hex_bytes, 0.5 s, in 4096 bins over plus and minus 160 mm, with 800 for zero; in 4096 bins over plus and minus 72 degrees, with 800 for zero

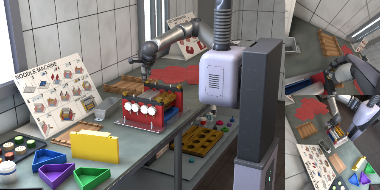R -7 578 1749, -2 100 -2, -8 1 100, 2, tips 19 36 102, 19 46 104, 7 56 106, -9 36 47. Base. Camera 714, -1 35 94, 100 3 0

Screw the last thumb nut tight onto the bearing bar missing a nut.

7F88057F87F77FD83EDED7F77A181D80983581080A83A8178007FC8247FC7FD800
